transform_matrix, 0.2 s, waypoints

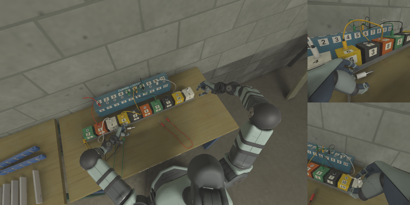R 505 -305 1075, 7 57 -82, 99 -14 -1, 15, tips 13 20 104, 12 59 106, 6 36 62, -8 34 55. L 531 186 822, -4 -68 -73, -99 11 -6, 24, tips 13 -24 105, 15 -85 104, 5 -36 62, -8 -34 55. Base. Camera 119 78 1915, 45 -11 -89, -36 -93 -6
right matrix: 0.114 0.991 0.073 0.505 0.809 -0.136 0.572 -0.305 0.577 -0.006 -0.817 1.075; gripper: 0.015; thumb: 0.013 0.020 0.104; index: 0.012 0.059 0.106; middle: 0.006 0.036 0.062; ring: -0.008 0.034 0.055
left matrix: -0.122 -0.992 -0.037 0.531 -0.725 0.115 -0.679 0.186 0.677 -0.056 -0.733 0.822; gripper: 0.024; thumb: 0.013 -0.024 0.105; index: 0.015 -0.085 0.104; middle: 0.005 -0.036 0.062; ring: -0.008 -0.034 0.055
base: 0.000 0.000 0.000

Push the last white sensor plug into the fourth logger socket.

right matrix: 0.115 0.991 0.073 0.506 0.809 -0.136 0.572 -0.306 0.577 -0.007 -0.817 1.074; thumb: 0.013 0.019 0.105; index: 0.012 0.059 0.105
left matrix: -0.114 -0.989 -0.092 0.525 -0.729 0.147 -0.669 0.182 0.675 -0.009 -0.737 0.811; gripper: 0.015; thumb: 0.013 -0.023 0.104; index: 0.013 -0.067 0.105; middle: 0.006 -0.036 0.062
